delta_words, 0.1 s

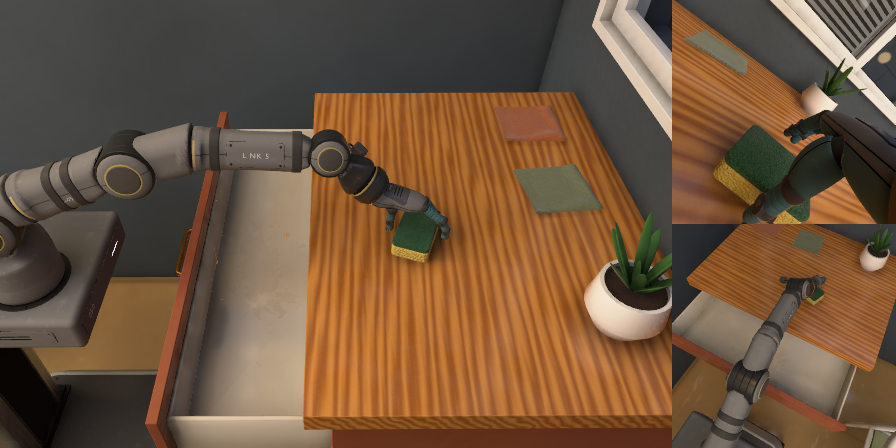R 141 714 707, 27 96 5, 91 -24 -34, 81, tips 13 -11 103, 18 89 104, 4 90 105. Camera 916, 0 71 71, 100 0 0

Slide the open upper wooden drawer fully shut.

R left 14 up 32 away 6 cw 2 tipleft 1t500501500i500500500m500500500
